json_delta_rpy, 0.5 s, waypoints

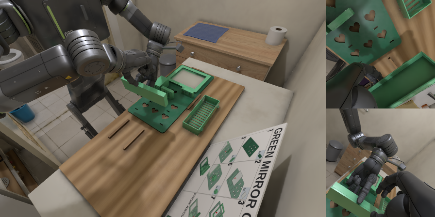R 407 -23 1112, -2 24 -97, -6 97 24, 36, tips 15 21 124, 24 72 125, 6 72 125, -10 40 67, -22 39 59. L 373 -9 1041, 6 -99 -14, 1 -14 99, 54, tips 15 -11 124, 24 -80 125, 7 -80 125, -10 -42 56, -22 -42 51. Base. Camera 748 -315 1440, -44 51 -74, 79 60 -6

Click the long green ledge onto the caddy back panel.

{"right": {"position": {"x": 1.8, "y": 5.7, "z": -32.7}, "rotation": {"roll": 0.4, "pitch": -0.3, "yaw": 0.0}, "thumb": {"thumb_x": 0.2, "thumb_y": -0.1, "thumb_z": 0.3}, "index": {"index_x": 0.0, "index_y": -0.1, "index_z": 0.3}, "middle": {"middle_x": 0.0, "middle_y": 0.0, "middle_z": 0.5}, "ring": {"ring_x": -0.1, "ring_y": -0.1, "ring_z": -0.3}, "little": {"little_x": 0.4, "little_y": 0.0, "little_z": 0.8}}, "left": {"position": {"x": -0.3, "y": -0.1, "z": 0.0}, "grip": 0.41, "thumb": {"thumb_x": 1.7, "thumb_y": -25.7, "thumb_z": -4.1}, "index": {"index_x": -1.1, "index_y": 13.4, "index_z": -1.9}, "middle": {"middle_x": -0.4, "middle_y": 13.3, "middle_z": -3.0}, "ring": {"ring_x": 0.7, "ring_y": 0.5, "ring_z": 0.4}, "little": {"little_x": 0.6, "little_y": 0.5, "little_z": 0.4}}}
